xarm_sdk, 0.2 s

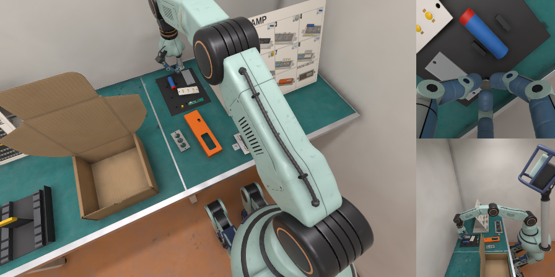R 656 47 48, 0 0 -100, 97 24 0, 11, tips 0 -13 146, 12 7 146, -12 7 146. Base. Head -25 63. Camera 44 184 613, 41 -19 -89, -42 -91 0
arm.set_servo_cartesian([656.2, 47.5, 47.8, 179.8, 0.0, 103.7])
arm.set_gripper_position(68)
arm.move_thumb(0.0, -13.5, 145.8)
arm.move_index(12.3, 7.1, 145.9)
arm.move_middle(-11.5, 6.7, 145.9)
base.move(0.0, 0.0, 0.0)
head.move(-24.8, 63.0)

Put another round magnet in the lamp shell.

arm.set_servo_cartesian([646.1, 47.2, 58.8, 179.8, 0.0, 104.2])
arm.set_gripper_position(0)
arm.move_thumb(0.0, -11.2, 144.7)
arm.move_index(8.6, 4.7, 144.8)
arm.move_middle(-8.0, 5.2, 144.8)
